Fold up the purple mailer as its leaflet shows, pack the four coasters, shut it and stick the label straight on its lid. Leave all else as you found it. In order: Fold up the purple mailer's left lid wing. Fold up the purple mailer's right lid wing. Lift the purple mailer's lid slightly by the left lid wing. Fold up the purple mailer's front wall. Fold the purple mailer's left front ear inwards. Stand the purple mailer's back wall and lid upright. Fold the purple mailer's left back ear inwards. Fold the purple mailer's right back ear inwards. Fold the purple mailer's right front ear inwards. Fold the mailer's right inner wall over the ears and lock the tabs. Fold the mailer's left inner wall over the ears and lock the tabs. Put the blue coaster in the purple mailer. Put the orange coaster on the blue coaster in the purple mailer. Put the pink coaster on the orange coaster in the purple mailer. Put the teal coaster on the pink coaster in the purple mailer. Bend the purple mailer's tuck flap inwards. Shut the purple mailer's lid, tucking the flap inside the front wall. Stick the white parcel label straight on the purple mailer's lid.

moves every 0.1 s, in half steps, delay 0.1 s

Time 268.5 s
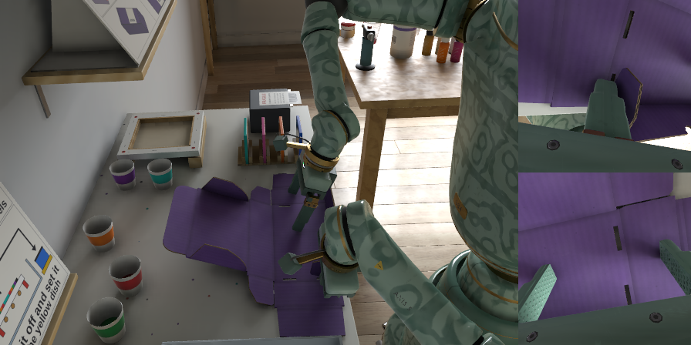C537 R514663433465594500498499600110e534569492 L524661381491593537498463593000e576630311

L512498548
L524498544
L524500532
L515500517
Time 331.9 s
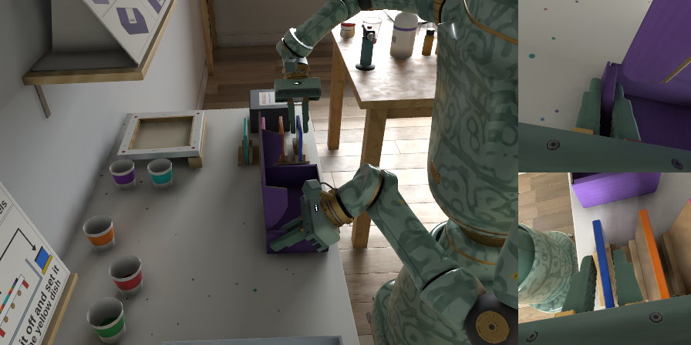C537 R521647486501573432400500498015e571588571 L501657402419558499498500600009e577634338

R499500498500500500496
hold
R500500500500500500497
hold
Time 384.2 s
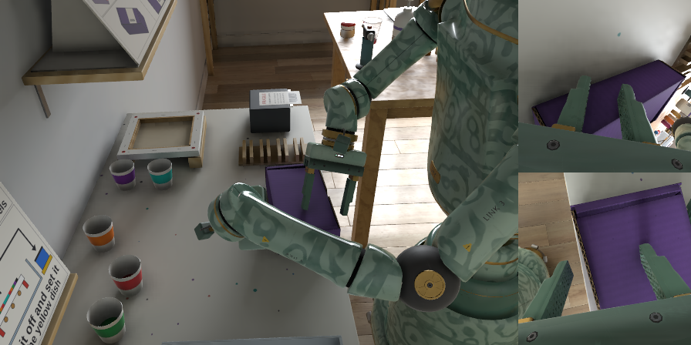C537 R528653419478586453404474497071e557635508 L497656416516573566497433574030e555628355

hold
hold
R504480500502500492460 L501466486500496500500
R504450500502500492460 L500436472501494502500
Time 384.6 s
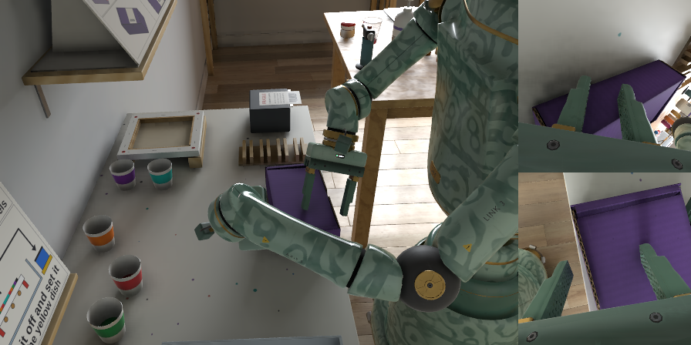C537 R528652419478586453404473497071e557635508 L497656415516573566496433574030e555628355

R502444499501498497465 L502434468499502510500
R501462509499498498500 L508452479497516518500
R493476539496498500500 L512472488496532528500
R482482571494498501500e512502567 L516488495494544536500e501502502
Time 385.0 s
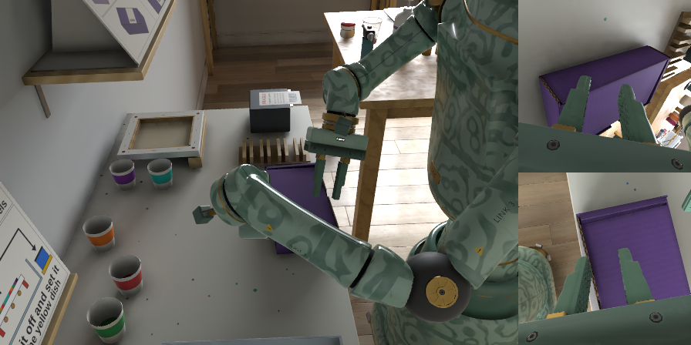C537 R528643420480586453403475496030e552630507 L498644410513575564507434575030e555623348

R476480598492496502500e524504592 L517494497494548541500e504510507
R474478613490494503500e533496606 L516496500492550542500
R472476618489494504500e540490611 L515496498492550542500
R471476620489494504500e547486607 L515496498492550542500
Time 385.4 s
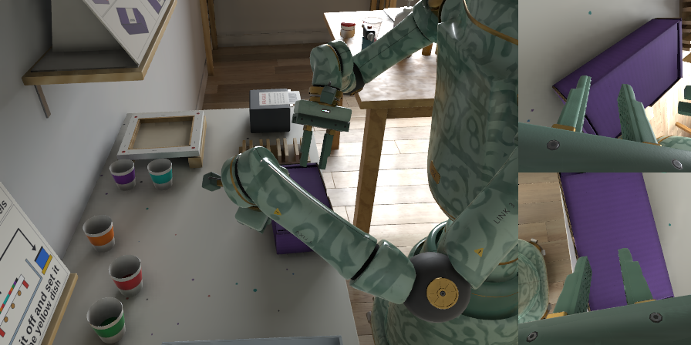C537 R523639442480582447404473494030e556630526 L501642409510582556552448567030e555624348

R471476620490494503500e551482598 L515496498492550542500
R471476620490494503500 L515496498494550541500
R471478620488494503500 L515496498494550541500
R471478620488494503500e556472571 L513494499492550542500
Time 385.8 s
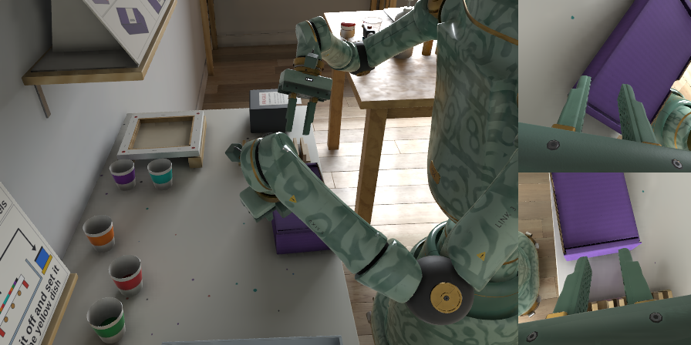C537 R517633467480577439405470492030e567626547 L504642409503587549586473543030e557627349

R472476618489494504500e551474558 L513494499492548542500
R476478616491494508500e548474550 L513496499493546539500
R490486613493492520500e565484543 L507496500496530525500
R507496610498490536500e589502533 L503498501
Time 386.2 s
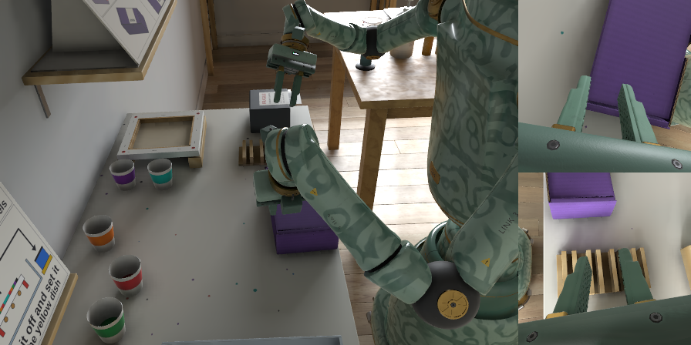C537 R512628493479571432407464491030e579620561 L507641408493589545599502511030e561631350

R528506602501488553500e615530513
R542512594505488564500e630558484
R549516594507488570500e628574450
R554516598508488572500e614578426
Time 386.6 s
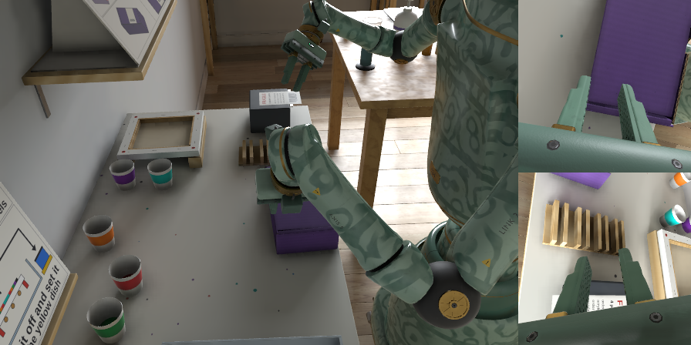C537 R518629514459559430430430482030e602626564 L507641408492589545599504510030e561632350

R556516599508488572500e589568415
R553516594507488570500
R536512560504492546500
R514508520501496518500
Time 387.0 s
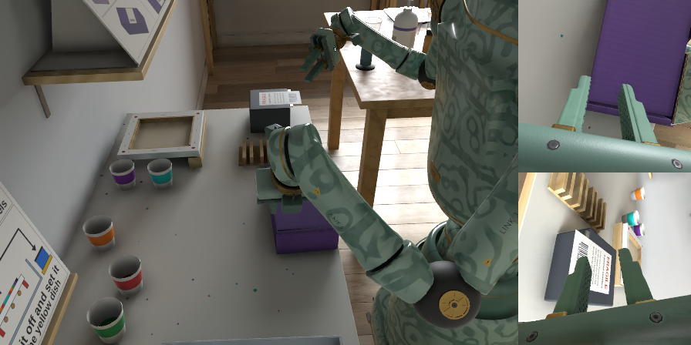C537 R528631533442538428471408475030e621639548 L507641408492589545599504510030e561631351

R502504499
hold
R501504497
R499520494491500508500
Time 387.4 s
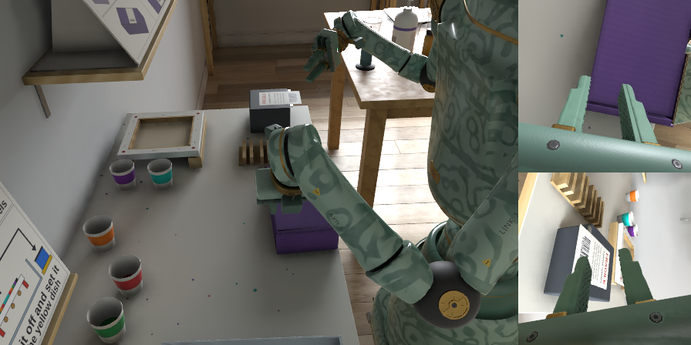C537 R530632536441534427479406474030e623641545 L507641408493589545599503510030e561631351

R497540488480500517500
R496550486474498520500
R497550488476498519500
R498536489482500513500
